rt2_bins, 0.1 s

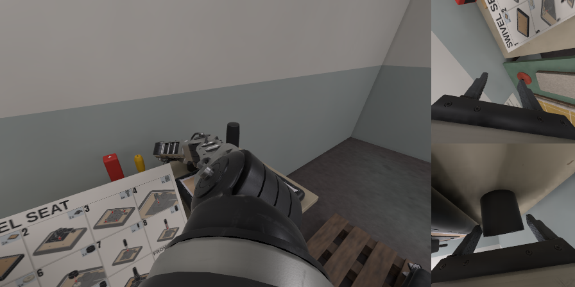R 296 -770 797, -40 -68 -61, 86 -50 0, 96. L 510 -87 1128, 58 -46 -68, 6 85 -53, 64. Base. Head -80 29. Camera 56 -89 1284, 16 -86 -49, -98 -18 0

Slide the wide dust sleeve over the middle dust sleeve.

0 128 128 128 128 128 128 126 128 128 128 128 128 128 106 128 128 128 128 128
